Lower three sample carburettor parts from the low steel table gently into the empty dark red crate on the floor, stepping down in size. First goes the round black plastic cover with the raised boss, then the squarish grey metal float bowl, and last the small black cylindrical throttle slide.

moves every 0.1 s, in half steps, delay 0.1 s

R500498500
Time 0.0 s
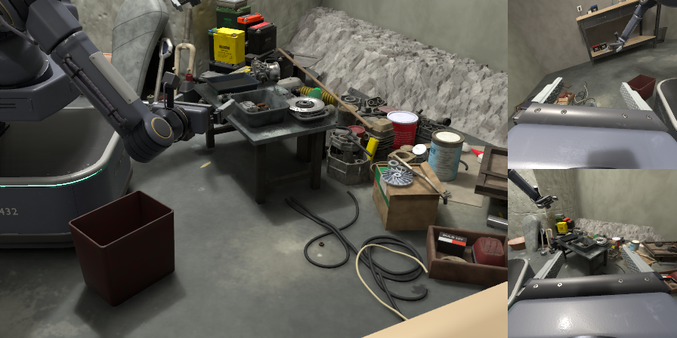C529 R476608521537507593593496463110e405545484 L460586669533507406411535472110e395520710

R500504500 L500504500
R497518500e500520500 L497516500e500518500
R497536500e500536500 L497534500e500536500
R499548499e500550500 L499548501e501550501
R500552500e503554500 L500554500e504552504
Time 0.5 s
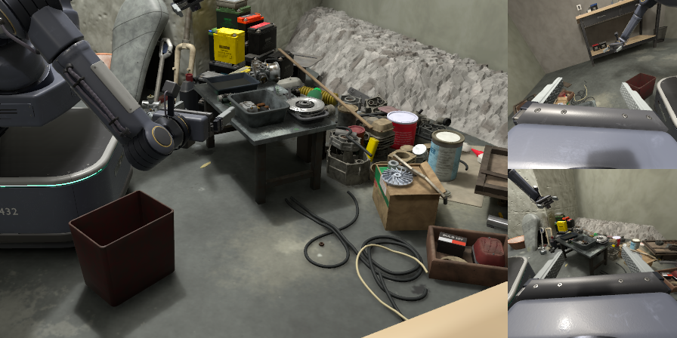C529 R476615521537507593593496463110e405552484 L460593669533508406411535472110e396526710

R500548500e503548500 L500548500e503548503
R500540500e500542500 L499540499e500542500
R499534501e499538501 L499536501e499540499
R497526500e496532502 L499526501e496534496
hold
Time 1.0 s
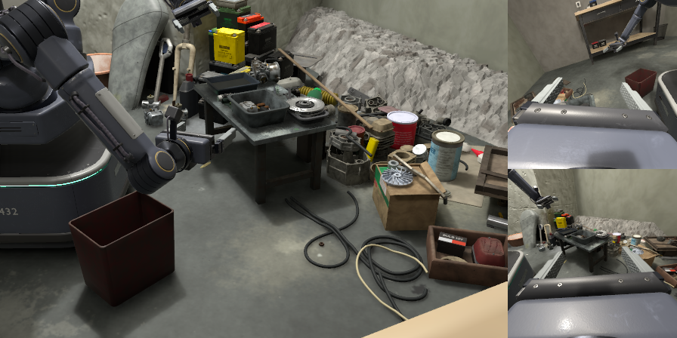C529 R476626521537507593593496463110e405563484 L460604670533507406411535472110e396537710

R500500500 L499500499
hold
hold
hold
L503502497507502498460
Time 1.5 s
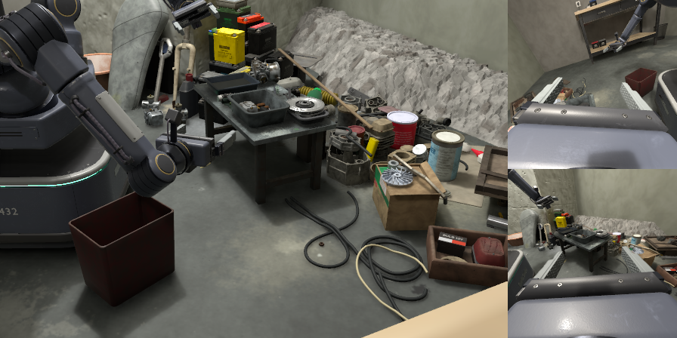C529 R476626521537507593593496463110e405563484 L460604669533507406411535472110e395538710

L505506494515504495460
L509510490525508490460
L512516487531510490460
L515518484533510490471
L513516485536510489500
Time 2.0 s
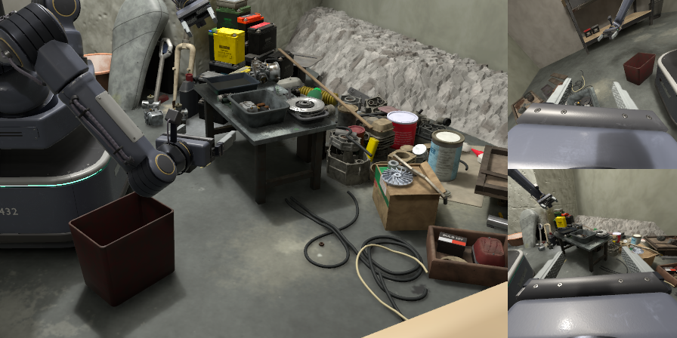C529 R476626521537507593593496463110e405563484 L463607667527526407412546487064e397534706

L515516486538510488500
L515516486536510489500
L515518486535510488500
L515516486535510488500
L515516489536510489500
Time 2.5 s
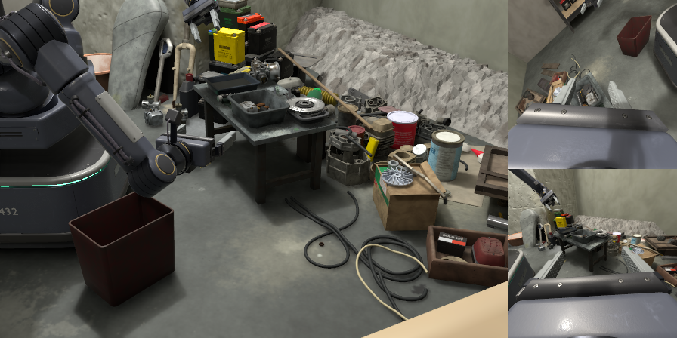C529 R476626521537507593593496463110e405563484 L467612663523552418417555511062e397528699

L515516489536510489500
L515516489535510488500
L516514488535512488500
L518514489536512489500
L516514491536512489500
